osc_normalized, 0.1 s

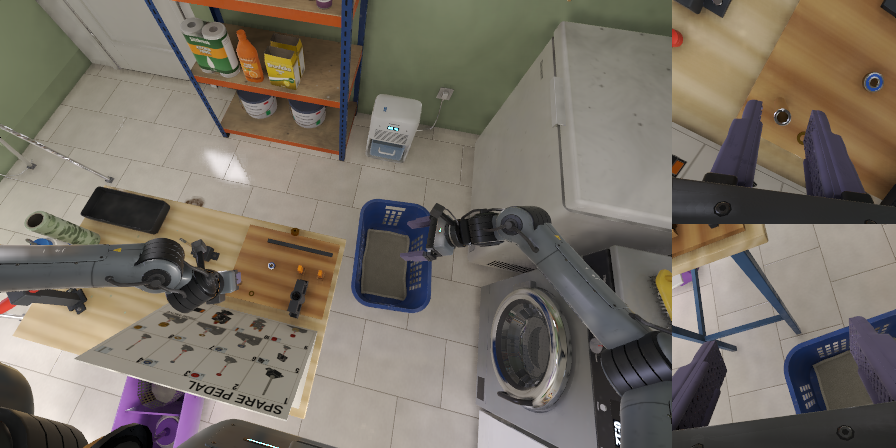R 498 -136 94, -3 65 -76, 99 -8 -11, 94. L 278 322 100, 26 9 -96, 33 -94 0, 34. Base. Camera 214 13 845, 35 8 -93, 23 -97 0

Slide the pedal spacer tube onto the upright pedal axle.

[0.000, 0.000, 0.000, 0.000, 0.000, 0.000, -1.00, -0.001, 0.001, -0.033, 0.000, 0.000, 0.000, 0.28, 0.000, 0.000, 0.000]
